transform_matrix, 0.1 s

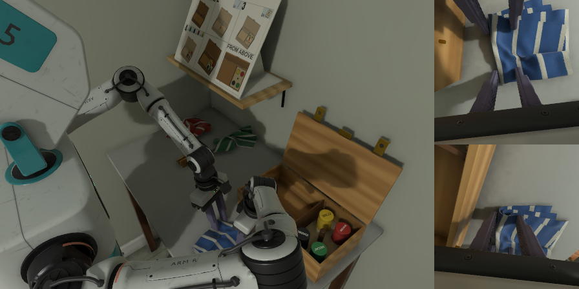R 466 -152 20, -6 18 -98, -95 -30 0, 40. L 437 -59 17, 6 -18 -98, -95 -30 0, 35. Base. Camera 143 -538 818, 41 65 -64, 82 -58 -5
right matrix: 0.292 -0.955 -0.056 0.466 -0.937 -0.297 0.181 -0.152 -0.190 0.000 -0.982 0.020; gripper: 0.040
left matrix: 0.296 -0.954 0.057 0.437 -0.936 -0.301 -0.184 -0.059 0.193 0.001 -0.981 0.017; gripper: 0.035
base: 0.000 0.000 0.000

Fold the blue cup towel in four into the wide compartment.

right matrix: 0.292 -0.955 -0.057 0.466 -0.937 -0.297 0.182 -0.152 -0.190 0.000 -0.982 0.020; gripper: 0.034
left matrix: 0.296 -0.953 0.059 0.437 -0.936 -0.302 -0.183 -0.059 0.192 -0.001 -0.981 0.016; gripper: 0.029
